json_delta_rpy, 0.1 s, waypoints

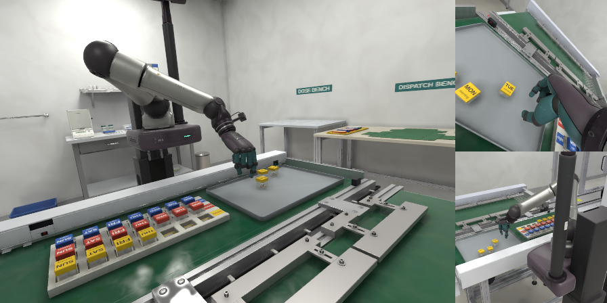R 525 100 67, 0 0 -100, 100 8 0, 21, tips 15 21 125, 15 72 125, 6 43 74, -10 40 66, -21 39 59. Base. Camera 1067 -345 286, -80 56 -21, 59 81 -8

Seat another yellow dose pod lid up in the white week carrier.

{"arm": {"position": {"x": -21.3, "y": 105.0, "z": 0.7}, "rotation": {"roll": 0.0, "pitch": 0.1, "yaw": 1.3}, "grip": 0.23, "thumb": {"thumb_x": -0.1, "thumb_y": -0.3, "thumb_z": -0.1}, "index": {"index_x": -0.1, "index_y": -0.6, "index_z": -0.1}, "middle": {"middle_x": 0.0, "middle_y": 0.1, "middle_z": 0.3}, "ring": {"ring_x": 0.0, "ring_y": -0.1, "ring_z": 0.0}, "little": {"little_x": 0.1, "little_y": 0.3, "little_z": -0.1}}, "base": {"forward": -0.6, "left": 0.0, "turn_left": 0.0}}
